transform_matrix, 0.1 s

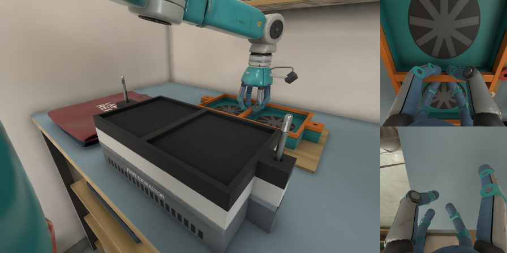R 398 -115 229, 0 0 -100, 80 -61 0, 20, tips 0 -20 123, 75 0 122, 0 14 124, -32 0 123. L 625 308 49, 0 0 -100, -63 -78 0, 17, tips 0 15 123, 15 0 123, 0 -16 123, -16 0 123. Base. Head 47 27. Camera 140 67 246, 61 65 -45, 73 -68 0
right matrix: 0.606 0.796 0.003 0.398 0.796 -0.606 0.002 -0.115 0.003 0.001 -1.000 0.229; gripper: 0.020; thumb: 0.000 -0.020 0.123; index: 0.075 0.000 0.122; middle: 0.000 0.014 0.124; ring: -0.032 0.000 0.123
left matrix: 0.777 -0.629 -0.001 0.625 -0.629 -0.777 -0.003 0.308 0.001 0.003 -1.000 0.049; gripper: 0.017; thumb: 0.000 0.015 0.123; index: 0.015 0.000 0.123; middle: 0.000 -0.016 0.123; ring: -0.016 0.000 0.123
base: 0.000 0.000 0.000
head: 0.820 0.470

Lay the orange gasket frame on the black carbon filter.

right matrix: 0.606 0.796 0.003 0.397 0.796 -0.606 0.002 -0.115 0.004 0.001 -1.000 0.229; gripper: 0.021; middle: 0.000 0.014 0.123
left matrix: 0.777 -0.629 -0.001 0.625 -0.629 -0.777 -0.003 0.308 0.001 0.003 -1.000 0.057; gripper: 0.002; thumb: 0.000 0.002 0.116; index: -0.003 0.000 0.113; middle: 0.000 0.003 0.113; ring: 0.001 0.000 0.113
base: 0.000 0.000 0.001
head: 0.817 0.471
